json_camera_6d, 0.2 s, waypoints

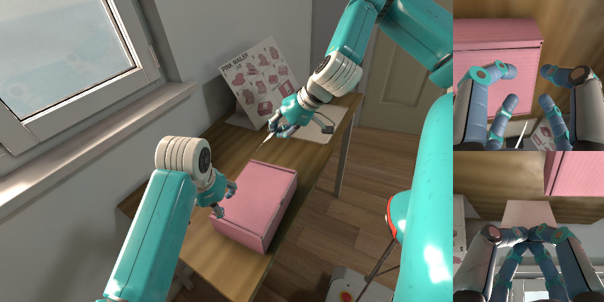R 139 -60 610, -39 44 81, -91 -3 -42, 2, tips 0 -9 121, 8 0 121, 0 7 121, -7 0 121. L -23 117 525, 21 49 84, -93 37 1, 39, tips 0 26 124, 26 0 123, 0 -26 123, -26 0 123. Base. Camera 1273, -20 -76 -61
{"right": {"position": [0.139, -0.060, 0.610], "rotation": [0.166, 0.896, -0.411, -0.907, -0.025, -0.421], "gripper": 0.002, "thumb": [0.000, -0.009, 0.121], "index": [0.008, 0.000, 0.121], "middle": [0.000, 0.007, 0.121], "ring": [-0.007, 0.000, 0.121]}, "left": {"position": [-0.023, 0.117, 0.525], "rotation": [0.306, 0.787, -0.536, -0.929, 0.369, 0.012], "gripper": 0.039, "thumb": [0.000, 0.026, 0.124], "index": [0.026, 0.000, 0.123], "middle": [0.000, -0.026, 0.123], "ring": [-0.026, 0.000, 0.123]}, "base": [0.000, 0.000, 0.000]}

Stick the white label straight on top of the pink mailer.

{"right": {"position": [0.111, -0.017, 0.571], "rotation": [0.146, 0.915, -0.375, -0.887, -0.046, -0.459], "gripper": 0.000, "thumb": [0.000, -0.006, 0.120], "index": [0.000, 0.000, 0.117], "middle": [0.000, 0.000, 0.117], "ring": [0.000, 0.000, 0.117]}, "left": {"position": [-0.023, 0.117, 0.525], "rotation": [0.306, 0.787, -0.535, -0.929, 0.370, 0.013], "gripper": 0.039, "thumb": [0.000, 0.026, 0.124], "index": [0.026, 0.000, 0.123], "middle": [0.000, -0.027, 0.123], "ring": [-0.027, 0.000, 0.123]}, "base": [0.000, 0.000, 0.000]}
